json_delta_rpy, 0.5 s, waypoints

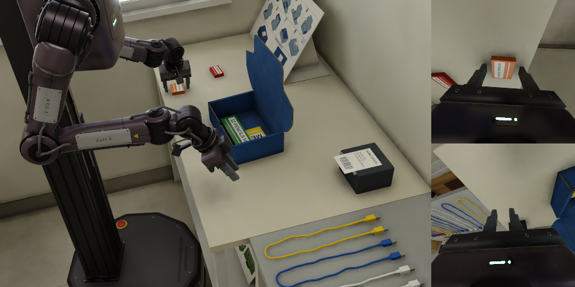R 411 -207 135, 50 0 -87, 0 100 0, 26. L 207 400 19, -6 32 -94, -98 -18 0, 71. Base. Camera 437 -1228 1099, -5 76 -64, 100 0 -8

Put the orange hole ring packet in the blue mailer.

{"right": {"position": {"x": -0.3, "y": 0.0, "z": 0.1}}, "left": {"position": {"x": 0.0, "y": -1.3, "z": 0.0}, "rotation": {"roll": 0.1, "pitch": -0.2, "yaw": -0.6}, "grip": 0.35}, "base": {"forward": 0.0, "left": 0.1, "turn_left": 0.0}}
